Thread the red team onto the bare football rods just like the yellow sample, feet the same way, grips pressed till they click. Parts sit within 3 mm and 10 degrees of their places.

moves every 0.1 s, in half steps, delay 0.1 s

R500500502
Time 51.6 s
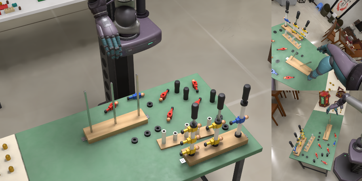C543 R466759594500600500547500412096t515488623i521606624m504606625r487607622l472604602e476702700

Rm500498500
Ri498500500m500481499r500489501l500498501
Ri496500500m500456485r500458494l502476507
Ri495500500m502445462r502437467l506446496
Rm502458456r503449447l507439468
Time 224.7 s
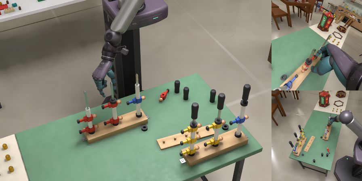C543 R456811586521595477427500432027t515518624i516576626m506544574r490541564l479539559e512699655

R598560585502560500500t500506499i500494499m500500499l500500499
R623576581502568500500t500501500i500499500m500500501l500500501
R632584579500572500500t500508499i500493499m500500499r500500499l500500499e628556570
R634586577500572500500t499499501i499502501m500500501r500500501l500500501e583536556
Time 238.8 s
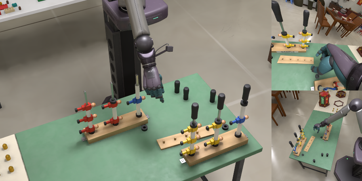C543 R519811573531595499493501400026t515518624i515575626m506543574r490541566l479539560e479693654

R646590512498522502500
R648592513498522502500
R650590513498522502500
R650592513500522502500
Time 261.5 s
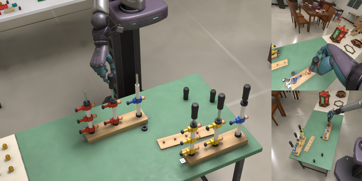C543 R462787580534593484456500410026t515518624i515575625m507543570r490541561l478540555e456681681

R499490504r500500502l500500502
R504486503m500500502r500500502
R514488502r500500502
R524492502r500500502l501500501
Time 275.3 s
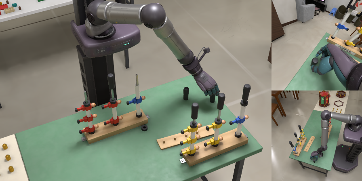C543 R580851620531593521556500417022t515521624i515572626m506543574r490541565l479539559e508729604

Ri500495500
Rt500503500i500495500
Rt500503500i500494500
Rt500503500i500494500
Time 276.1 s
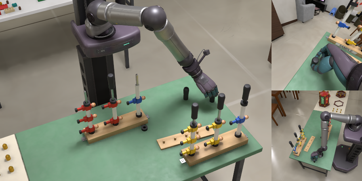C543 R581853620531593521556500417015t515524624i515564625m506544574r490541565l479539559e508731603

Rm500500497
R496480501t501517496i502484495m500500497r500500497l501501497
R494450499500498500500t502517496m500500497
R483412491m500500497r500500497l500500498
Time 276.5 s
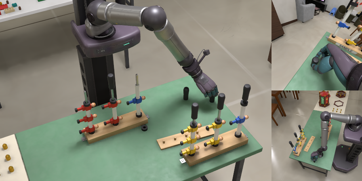C543 R580852620531593521556500417012t515526624i515564625m506544570r490541562l479539556e508731604

R464382475m500500497r500500497l500500498
R436372458500498500500
R411380440500496500500m500500497r499501497l500501498e388384492
R391396428e371398485
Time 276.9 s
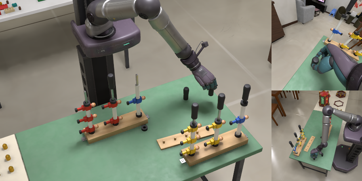C543 R576836617531593521556500417012t515527624i515564625m506544567r491541559l479540553e500715605

R380410420500496500500m500500497e360410485
R375416417500496500500m500501498r500501499l500501499e355418495
R373418416500494500500e349424506
R373418416e345430515
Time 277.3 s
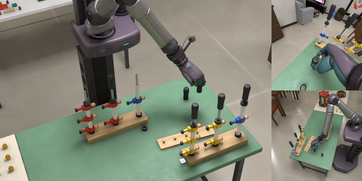C543 R559821604531593522558500419012t515527624i515564625m506544563r490541557l479541552e479699603

R371418416500494502500e341440527
R371418416e341450535
R371418416500494500500e340462543
R371418416
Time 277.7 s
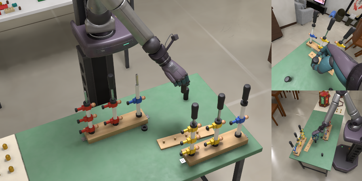C543 R539807591530593523560500420013t515527624i515564625m506545563r490542556l478541551e453689606

R371420414500496500500
R371420414500496500500
R371420414500496500500e376498559
R369420416500496500500e392502560
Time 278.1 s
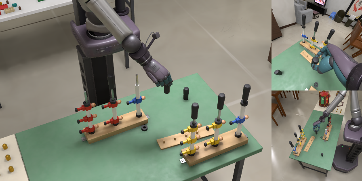C543 R519794577529593523562500422013t515527624i515564625m506545563r490542556l478541551e429685614

R366420419500496500500
R360426428500494500500
R352436439500494500500
R344448454500494500500
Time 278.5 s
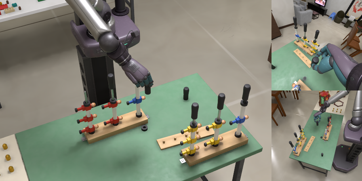C543 R498782564529593524564500423013t515527624i515564625m506545563r490542556l478541551e412686624

R337460469
R332472486500496500500
R329486502500496500500
R331494515500494500500
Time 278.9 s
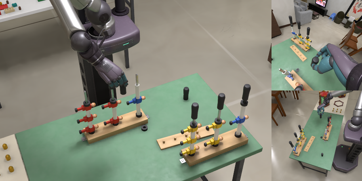C543 R472775557528593524566500425013t515527624i515564625m506545563r490542556l478541551e400689633

R334502521
R348504524502494500500
R366506523
R395504520
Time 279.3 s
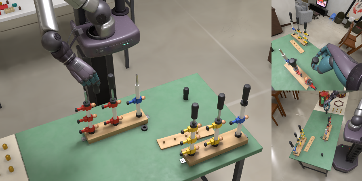C543 R445774560528593525568499427013t515527624i515564625m506545563r490542556l478541551e390693643

R424502515
R454502510500498500500
hold
R491500503
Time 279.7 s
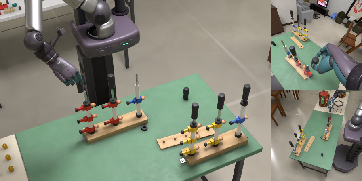C543 R430775562528593526569500428013t515527624i515564625m506545563r490542556l478541551e386696648

hold
hold
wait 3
R506500503
hold
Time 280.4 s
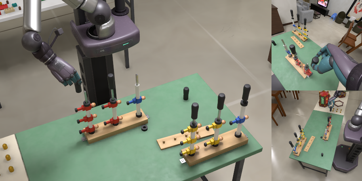C543 R429775562527593526570500428013t515527624i515564625m506545563r490542556l478541551e386696648

hold
hold
hold
R514500515
R526504525
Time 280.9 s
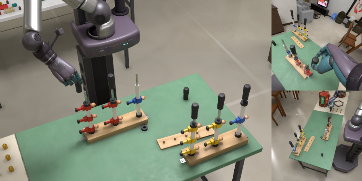C543 R430775563527593526570500428013t515527624i515564625m506545563r490542556l478541551e386696648

R531506532
R527506529
R519510520
R510514510
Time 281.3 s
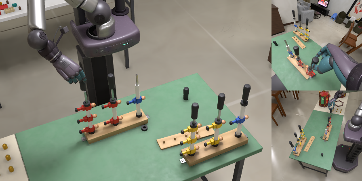C543 R434776567527593526570500428013t515527624i515564625m506545563r490542556l478541551e387694650

R505520505
R502522502
R500524502
R500526500
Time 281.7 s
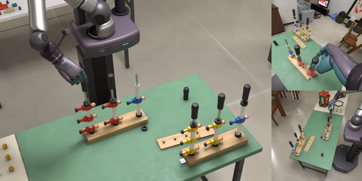C543 R435780568527593526570500428013t515527624i515564625m506545563r490542556l478541551e387695650

R502532500
R502538502t501513497i502487496r500501500
R502534502t500504499i500496499
R502522502t500499500i500501500r500499500
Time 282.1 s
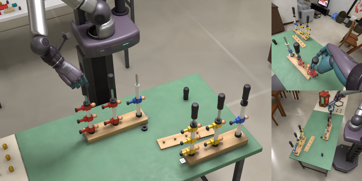C543 R435785568527593526570500428013t515526624i515564625m506545563r490542556l478541551e385697648

Rt500497500i500503500r500499500
R502504500t500495500i500505500
Rt500491500i500511500m500498503r500500503l500499501
Rt500494500i500509500m500500506r500499504l500498505
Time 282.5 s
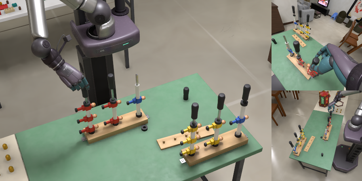C543 R435787568527593526570500428019t515522624i515569625m506545563r490542556l478541551e384698647

Rt500497500i500505500m500500506r500499507l500499504
Rm500500506
R500498502m500500505r500500504l501500502
R500494502m500500504
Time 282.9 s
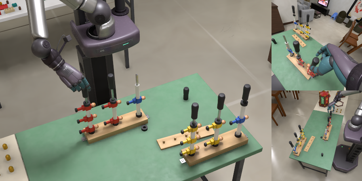C543 R435787567527593526570500428027t515518624i515576626m506544571r490540563l478540556e384698647

R500488502m500500503r500500502l500500502
R502488511l500500502
R506492521
R509500530
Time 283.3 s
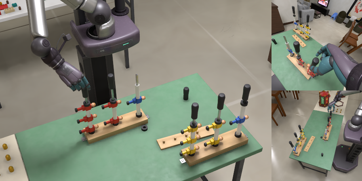C543 R435786568527593526570500428027t515518624i515576626m506544574r490540566l478540558e384698648

R511504532l500500501
R510510526
R505516515
R503522507
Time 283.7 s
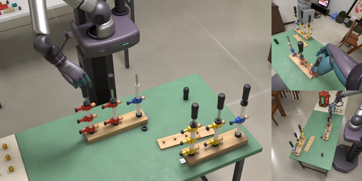C543 R436787573527593526570500428027t515518624i515576626m506544574r490540566l478540559e385696651

R502526502
R502528502
R501536504
R499536504
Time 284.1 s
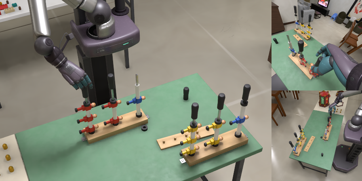C543 R436789572528593525570498428027t515518624i515576626m506543571r490540566l478540559e384697651

Rm500501504
R497532506506500501500m500501505
R497532508
Rm500500507
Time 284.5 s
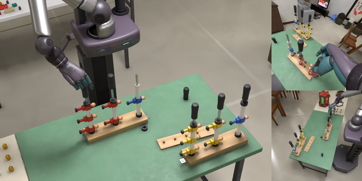C543 R437789572527594523570497428027t515518624i515576626m506544568r490540566l478540559e383698651

hold
R497526508m500499509
R497512508
R497498508m500500510
R499488506m499500510
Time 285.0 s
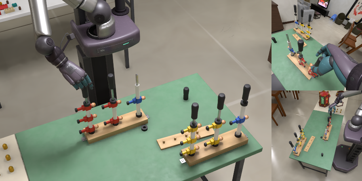C543 R437789572526594522570498428027t515518624i515576626m506544570r490540566l478540559e384697651

R498482500m499500509
R498484489
R494490479t500501500i500498500m500500498
R491502472t500505500i500495500m501501494r500500499l501500499
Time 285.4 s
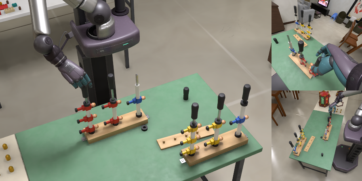C543 R436787572527593525570499428027t515518624i515576626m506543581r490540566l478540559e385696652

R490510474t500502500i500497500r500500501l501499500
R495512483t500504500i500494500
Rt500504500i500494500r500500501l500500501
hold
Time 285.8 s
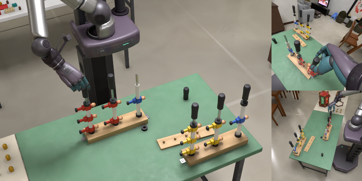C543 R434787568527593526570500428022t515521624i515572626m506544575r490540566l479539559e384698648

Rt500504500i500494500
Rt500504500i500494500
R500498502t500504500i500499499
R500494502t500504500i500500499
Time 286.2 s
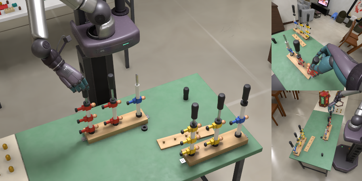C543 R434788568527593526570500428014t515526624i515566626m507544575r490540566l479539560e384698647

R500488502t500502500i500493499m500500499r500500499
R500482502t501503499i501490498m500500497r500500497l500500498
R500482500
R500486502i501492498m500500497r500500497l500500497
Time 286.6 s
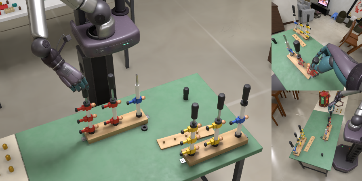C543 R434787568527593526570500428014t515527625i515566626m507544573r490540565l479539559e384698648

Rt500504499m500500497r500500497
Rm500500497l500501498
Rr499501498
hold
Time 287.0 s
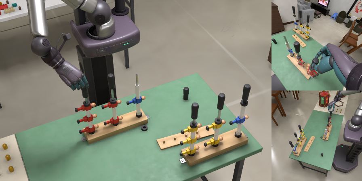C543 R435785568527593526570500428013t515527624i515566626m507544570r491540562l479540556e385697648

hold
R500496502t500502500i501495499
Rt500501500i500499500
R500494502t500498500i500502500
Rt500496500i500504500
R500498502t500492500i500509499m500500501r500499501l500500501
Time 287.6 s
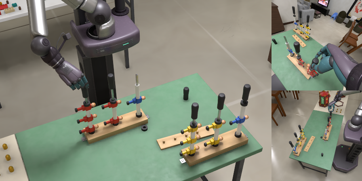C543 R434785568527593526570500428014t515526624i515567626m507544569r490541561l478540556e385697648

Ri500509499m500500502r500500502l500500502
Ri500506500
Ri500502500m500500504r500500502
Rr500499503l500500501e507494497
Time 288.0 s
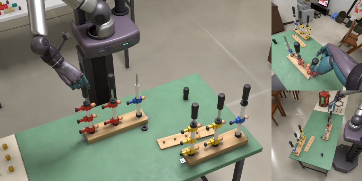C543 R434785568527593526570500428026t515519624i515576625m507544570r490541563l478540557e385697649

Ri500499500r500500502e530474489
Rr500500502e552456481
Rl501499501e570446474
Re574446471
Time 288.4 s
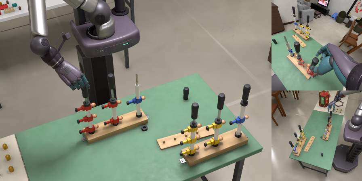C543 R434785568527593526570500428026t515518624i515575625m507544574r490540565l478540558e389694647

Re577450467
Rl500499501e577456467
Re577462467
Rm499500501e575468467
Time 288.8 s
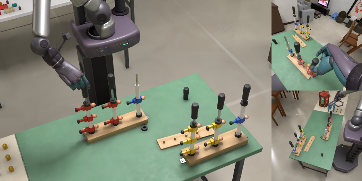C543 R434785568527593526570500428026t515518624i515575626m507544574r490540566l479539559e401685642

Re573472466
Re569478468
Re567482467
Re551488475
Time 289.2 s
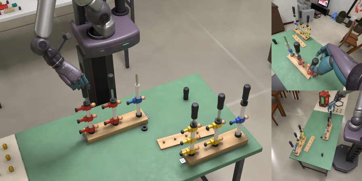C543 R434785568527593526570500428026t515518624i515575626m506544574r490540566l478539560e412681637

hold
hold
hold
hold
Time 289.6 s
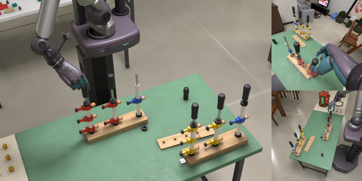C543 R434785568527593526570500428026t515518624i515575626m506544574r490540566l478539560e419679634

hold
R500466502t500499500
R504434503500498500500
R524410504500482502500
R552416507498462502500
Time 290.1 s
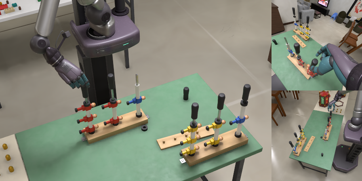C543 R434781568527593526570500428027t515518624i515575626m506544574r490540566l478539560e421678636

R584472509498440502500
R608536511498424502500
R620586513498414502500
R623610514498410500500
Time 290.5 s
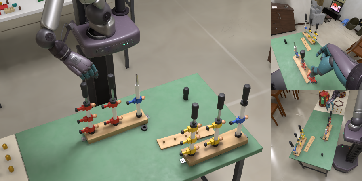C543 R445774569518593531586500450027t515518624i515575626m506544574r490540566l478539560e424677635

R625618516496408499500
R625620518496410499500
R619626519494414499500
R611632518494420499500
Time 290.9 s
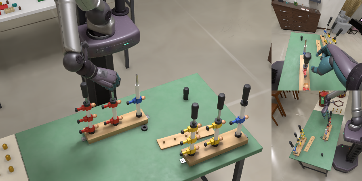C543 R464792571501594535600500498027t515518624i515575626m506544574r490540566l478539560e422687615

R598638517496428499500
R589644516496436499500
R577650514496446499500
R565656512496452497500
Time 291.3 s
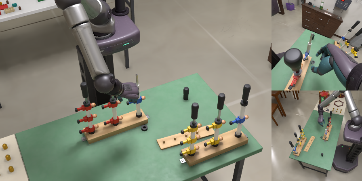C543 R480814573487594530592500539027t515518624i515575626m506544574r490540566l478539560e429703594

R553656511498460498500
R545652510498466498500
R537634509498472500500
R529612507498478500500
